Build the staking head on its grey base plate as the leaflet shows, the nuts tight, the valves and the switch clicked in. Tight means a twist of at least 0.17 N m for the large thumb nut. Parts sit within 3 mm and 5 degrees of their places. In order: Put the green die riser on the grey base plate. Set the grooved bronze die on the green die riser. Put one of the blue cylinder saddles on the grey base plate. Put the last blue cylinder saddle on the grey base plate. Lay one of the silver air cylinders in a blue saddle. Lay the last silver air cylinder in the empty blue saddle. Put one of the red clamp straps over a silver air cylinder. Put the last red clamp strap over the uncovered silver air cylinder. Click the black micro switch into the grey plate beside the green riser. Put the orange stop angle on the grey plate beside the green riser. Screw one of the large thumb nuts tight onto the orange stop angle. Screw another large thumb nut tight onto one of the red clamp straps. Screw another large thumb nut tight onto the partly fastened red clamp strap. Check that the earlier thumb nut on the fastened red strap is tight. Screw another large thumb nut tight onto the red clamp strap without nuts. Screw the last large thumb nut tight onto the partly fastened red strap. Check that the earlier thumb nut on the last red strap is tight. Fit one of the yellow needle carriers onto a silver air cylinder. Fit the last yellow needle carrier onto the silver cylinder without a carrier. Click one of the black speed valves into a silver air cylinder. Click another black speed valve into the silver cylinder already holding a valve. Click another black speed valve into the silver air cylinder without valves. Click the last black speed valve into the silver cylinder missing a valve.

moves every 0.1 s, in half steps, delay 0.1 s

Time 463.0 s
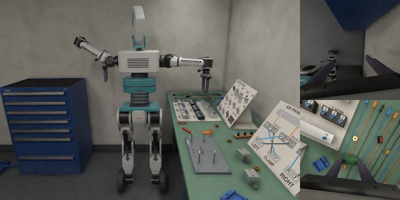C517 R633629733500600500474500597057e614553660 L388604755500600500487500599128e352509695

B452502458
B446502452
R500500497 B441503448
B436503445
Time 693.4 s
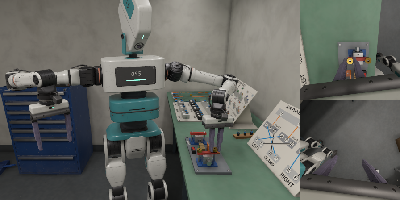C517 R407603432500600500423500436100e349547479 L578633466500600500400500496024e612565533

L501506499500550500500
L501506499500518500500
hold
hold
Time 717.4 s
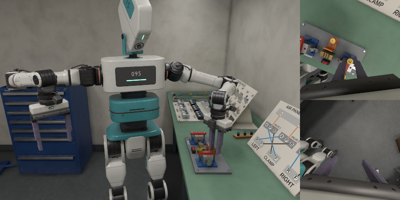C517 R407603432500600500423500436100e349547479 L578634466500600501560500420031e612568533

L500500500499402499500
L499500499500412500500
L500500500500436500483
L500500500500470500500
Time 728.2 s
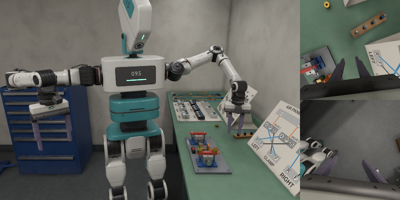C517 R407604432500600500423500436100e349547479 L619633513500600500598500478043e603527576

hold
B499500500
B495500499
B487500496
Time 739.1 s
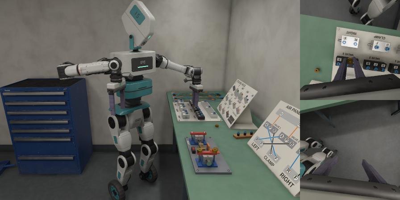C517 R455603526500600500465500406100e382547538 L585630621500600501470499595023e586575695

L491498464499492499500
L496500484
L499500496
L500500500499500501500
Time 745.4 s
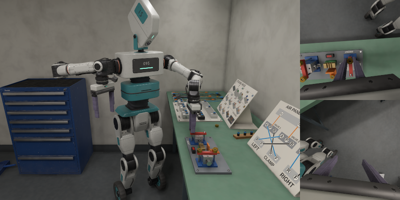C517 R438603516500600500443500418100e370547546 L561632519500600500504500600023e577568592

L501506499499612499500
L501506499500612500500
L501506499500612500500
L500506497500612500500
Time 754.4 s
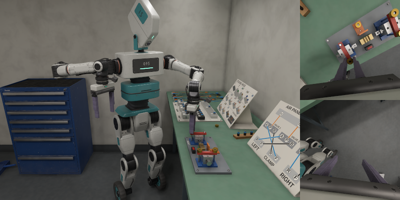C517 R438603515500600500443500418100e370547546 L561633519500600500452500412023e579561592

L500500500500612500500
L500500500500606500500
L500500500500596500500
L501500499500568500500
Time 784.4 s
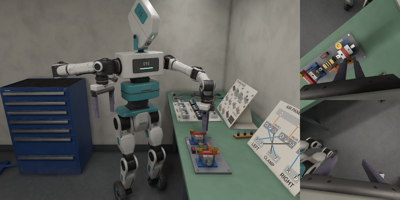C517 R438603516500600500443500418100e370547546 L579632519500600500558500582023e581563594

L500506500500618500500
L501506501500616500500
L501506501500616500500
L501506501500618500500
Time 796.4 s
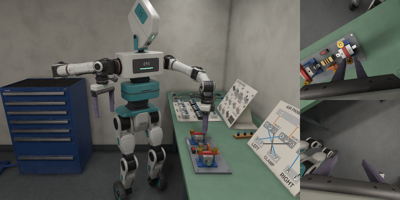C517 R438603515500600500443500418100e370547546 L579633519500600500526500597031e581563594

L500500500500388500500
L500500500500388500500e497512503
L500500500500388500500
L500500500500398500500
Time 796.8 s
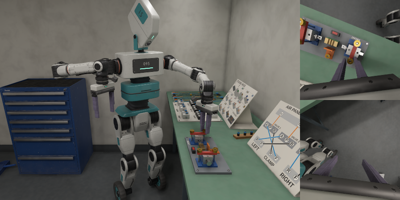C517 R438603515500600500443500418100e370547546 L579633519500600499443500582031e581565594

L500500500500416500483
L500500500500452500500
L500500500500484500500
hold
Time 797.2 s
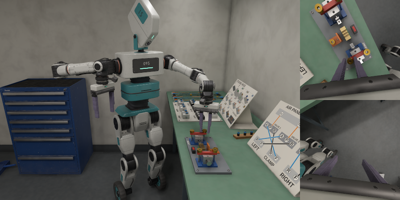C517 R438603515500600500443500418100e370547546 L579633519500600499407500536024e581566594

L500500500500506500500
L500500500500536500500
L500500500500570500500
L500500500500594500500
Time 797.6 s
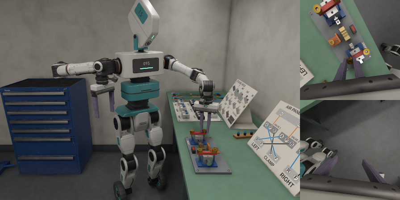C517 R438603515500600500443500418100e370547546 L579633519500600499411500545023e581566594

L500500500500606500500
L500500500500612500500
L500500500500612500500
L500500500500612500500
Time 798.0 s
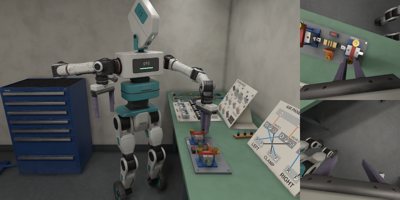C517 R438603515500600500443500418100e370547546 L579633519500600500468500595023e581564594

L500500500500614500500
L500500500500614500500
L500500500500612500500
L500500500500612500500
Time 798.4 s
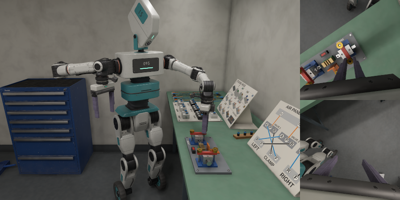C517 R438603515500600500443500418100e370547546 L579633519500600500551500586023e581563594

L500500500500614500500
L500500500500614500500
L500500500500612500500
L500500500500612500500
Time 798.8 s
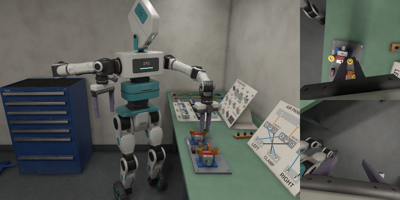C517 R438603515500600500443500418100e370547546 L579633519500600501598500518023e581562594

L500500500500614500500
L500500500500614500500
L500500500500612500500
L500500500500612500500
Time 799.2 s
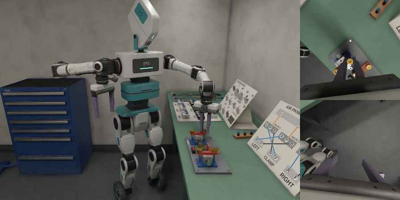C517 R438603515500600500443500418100e370547546 L579633519501600500578500437023e581561594

L500500500500614500500
L500500500500614500500
L500500500500612500500
L500500500500612500500
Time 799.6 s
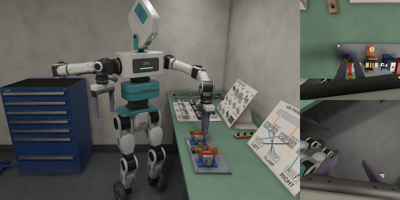C517 R438603515500600500443500418100e370547546 L579633519501600500503500400023e582560594

L500500500500612500500
L500500500500612500500
L500500500500612500500
L500500500500602500500
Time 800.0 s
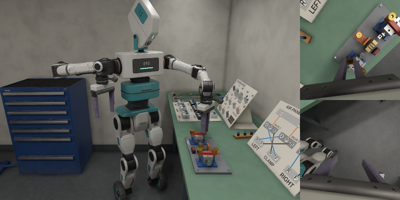C517 R438603515500600500443500418100e370547546 L579634519501600499427500432023e582559594

L500500500500584500500
L500500500500550500500
hold
hold
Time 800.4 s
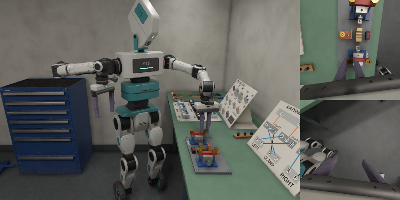C517 R438603515500600500443500418100e370547546 L579634519500600499401500485023e582559594

hold
L500500500500500500510
L500500500500500500508
hold
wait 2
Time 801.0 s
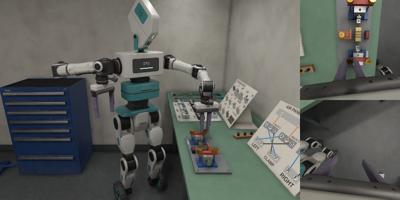C517 R438603515500600500443500418100e370547546 L579634519500600499401500487031e582559594

hold
L500500500500480500500
L500500500500446500500
L500500500500418500500
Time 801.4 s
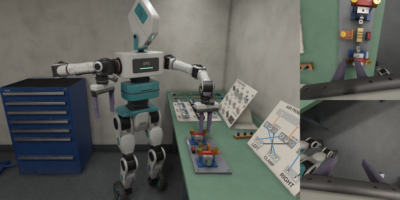C517 R438603515500600500443500418100e370547546 L579634519500600499403500475031e582559594

L500500500500400500500
L500500500500390500500
L500500500500388500500
L500500500500388500500e497510500
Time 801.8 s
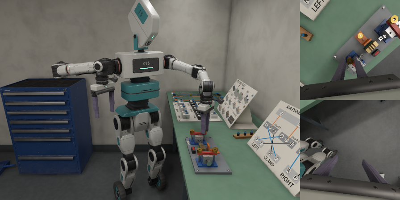C517 R438603515500600500443500418100e370547546 L579633519501600500448500415031e582559594

L500500500500388500500
L500500500501386501500
L500500500500386500500
L500500500500388500500
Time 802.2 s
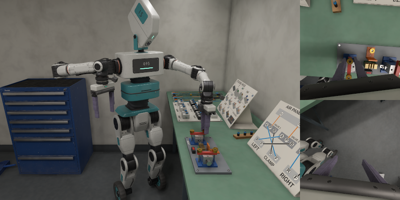C517 R438603515500600500443500418100e370547546 L579633519500600501531501405031e581561593

L500500500500388500500
L500500500500388500500
L500500500500388500500
L500500500500388500500
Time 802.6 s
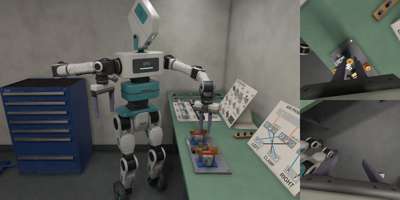C517 R438603515500600500443500418100e370547546 L579633519500600501592500460031e581561593

L500500500500386500500
L500500500500386500500
L500500500501388499500
L500500500501388499500
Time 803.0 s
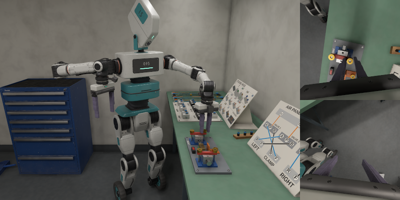C517 R438603515500600500443500418100e370547546 L579633519499600500590501544031e581562594

L500500500500388500500
L500500500500388500500
L500500500500388500500
L500500500500388500500
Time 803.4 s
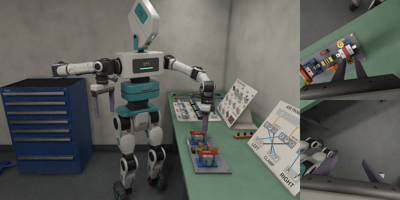C517 R438603515500600500443500418100e370547546 L579633519499600500526500597031e581563594

L500498500500386500500
L500500500501386499500e496510501
L500500500501388499500
L500500500500394500500
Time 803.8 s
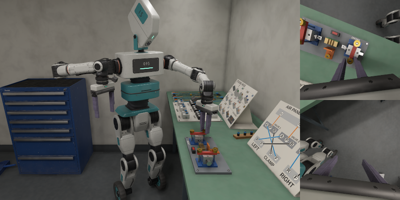C517 R438603515500600500443500418100e370547546 L579633519500600500444500583031e581564594

L500500500500406500500
L501500501500432500483
L500500500500468500500
hold
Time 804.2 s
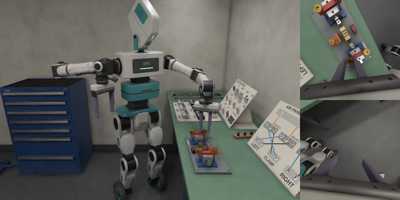C517 R438603515500600500443500418100e370547546 L579633519500600499407501536031e581565594

hold
hold
hold
L501500499500520500500
L501500499500554500500
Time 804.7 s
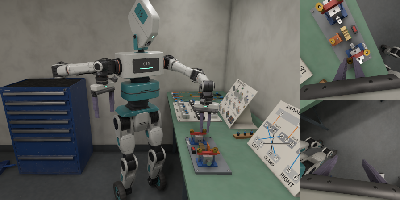C517 R438603515500600500443500418100e370547546 L579633519500600500406500535023e581566594

L500500500500582500500
L500500500500602500500
L500500500500610500500
L500500500500612500500
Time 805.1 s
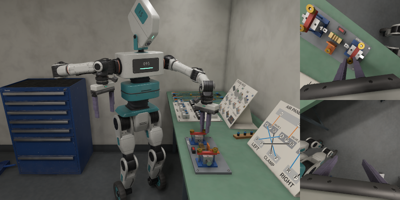C517 R438603515500600500443500418100e370547546 L579633519500600500440500580023e581565594

L500500500500612500500
L500500500500614500500
L500500500500614500500
L500500500500612500500
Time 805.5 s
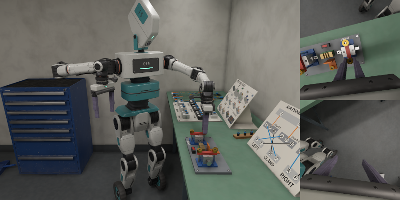C517 R438603515500600500443500418100e370547546 L579633519500600500521500598023e581563594

L500500500500612500500
L500500500500614500500
L500500500500614500500
L500500500500612500500
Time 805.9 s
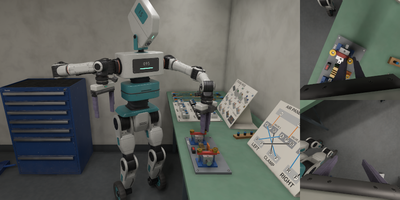C517 R438603515500600500443500418100e370547546 L579633519500600500588500548023e581562594

L501500501500612500500
L501500501500614500500
L501500501500614500500
L501500501500612500500
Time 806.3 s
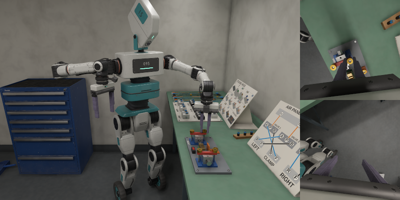C517 R438603515500600500443500418100e370547546 L579633519500600500593500465023e581561594

L501500501500612500500
L501500501500612500500
L503500500500614500500
L503500500500614500500
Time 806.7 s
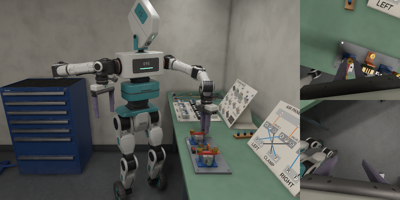C517 R438603515500600500443500418100e370547546 L579633519500600500535500406023e582560594

L503500500500612500500
L503500500500612500500
L501500499499612499500
L501500499499612499500
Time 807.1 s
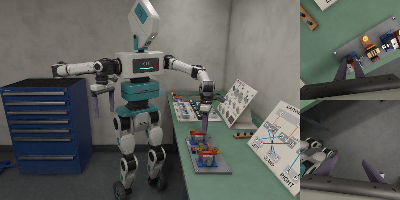C517 R438603515500600500443500418100e370547546 L579634519500600500451500413023e582560594

L501500499500608500500
L501500499500596500500
L501500499500568500500
L501500499499532499500
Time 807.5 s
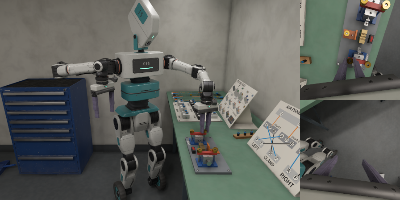C517 R438603515500600500443500418100e370547546 L579634519500600500404500474023e582559594

hold
hold
L501500499500498500510
L501500499500498500508
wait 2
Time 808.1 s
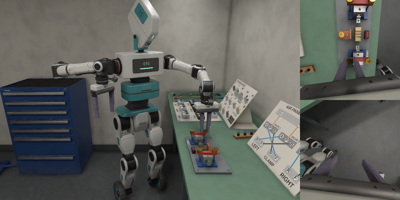C517 R438603515500600500443500418100e370547546 L579634519500600500401500487023e582559594

hold
hold
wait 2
L500500500500494500500
L499500501500466500500
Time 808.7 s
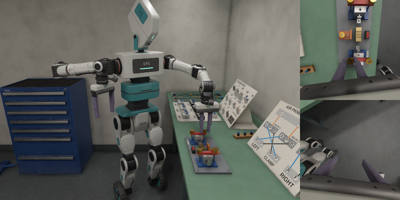C517 R438603515500600500443500418100e370547546 L579634519500600500401500486031e582559594

L499500501500434500500
L500500500500410500500
L500500500500396500500
L497502500500392500500
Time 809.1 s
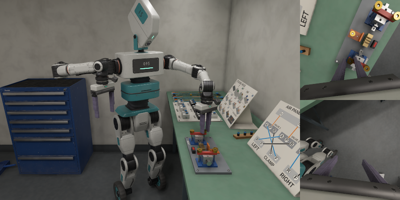C517 R438603515500600500443500418100e370547546 L579633519501600500416500446031e582559594

L497502500500392500500
L500500500500392500500
L501500501500392500500e499510501
L500500500500390500500
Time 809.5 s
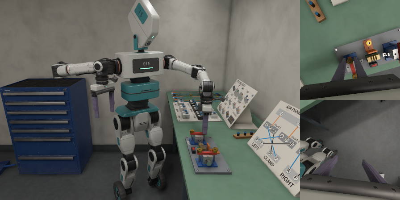C517 R438603515500600500443500418100e370547546 L579634519501600500493500400031e582560594

L500500500500390500500
L500500500500392500500
L500500500500392500500
L500500500500392500500
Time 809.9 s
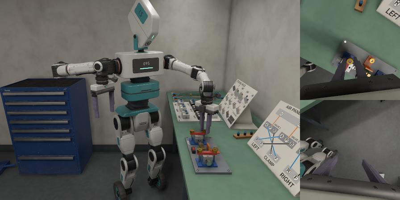C517 R438603515500600500443500418100e370547546 L579634519500600501569500428031e581561593

L500500500500392500500
L500500500500390500500
L500500500500390500500
L500500500500392500500
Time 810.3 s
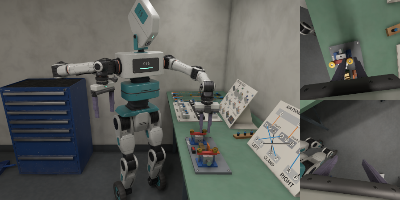C517 R438603515500600500443500418100e370547546 L579634519499600501600501502031e581562593

L500500500500394500500
L500500500500402500500
L500500500500418500483
L500500500501452499500
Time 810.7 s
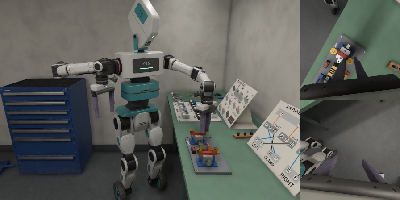C517 R438603515500600500443500418100e370547546 L579634519499600500571501571031e581562594

hold
hold
hold
hold
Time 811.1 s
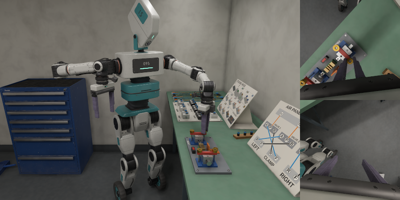C517 R438603515500600500443500418100e370547546 L579634519499600500561500580024e581563594

L500500500500506500500
L500500500500534500500
L500500500500568500500
L500500500500592500500
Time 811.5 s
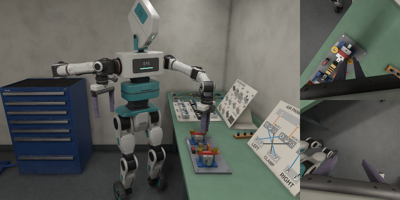C517 R438603515500600500443500418100e370547546 L579634519500600501574500567024e581562594

L500500500499604501500
L500500500499610501500
L500500500500610500500
L500500500500610500500
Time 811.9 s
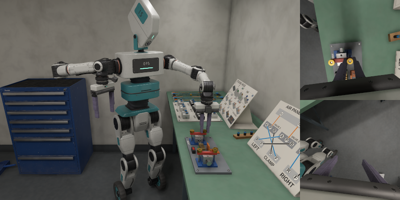C517 R438603515500600500443500418100e370547546 L579634519500600501600500495024e581562593

L500500500500610500500
L501500501500610500500
L501500501500610500500
L501500501500610500500
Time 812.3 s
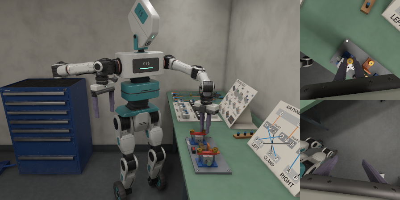C517 R438603515500600500443500418100e370547546 L579634519501600500563500422024e581561593

L500500500500612500500
L501500499500612500500
L501500499500610500500
L500500500500600500500
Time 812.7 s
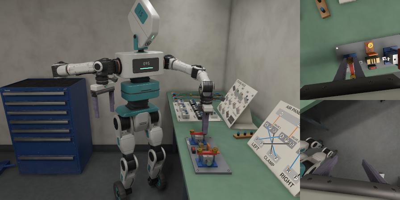C517 R438603515500600500443500418100e370547546 L579634519501600500485500401024e582560594

L499500501500584500500
L500500500500550500500
L500500500501520501500
hold
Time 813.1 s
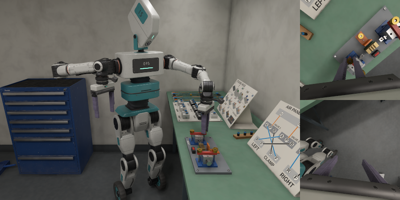C517 R438603515500600500443500418100e370547546 L579634519500600500440500420024e582560594

hold
L500500500499524499500
L500500500499544499500
L500500500500534500500
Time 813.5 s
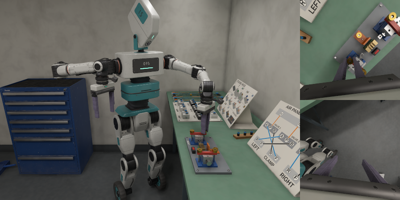C517 R438603515500600500443500418100e370547546 L579634519501600499431500428024e582559594

hold
hold
L500500500500522500500
L500500500500544500500
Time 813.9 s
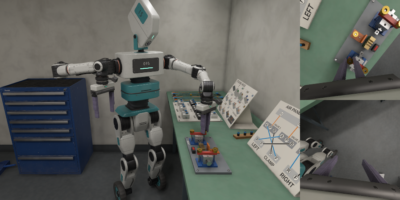C517 R438603515500600500443500418100e370547546 L579634519500600500423500436024e582559594

L500500500500550500500
L501500501500548500500
L501500501500532500500
hold
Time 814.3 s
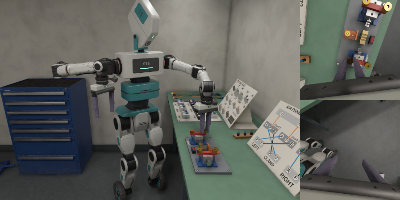C517 R438603515500600500443500418100e370547546 L579634519500600499406500465024e582559594

hold
L501500501500502500510
L501500501500502500509
hold
hold
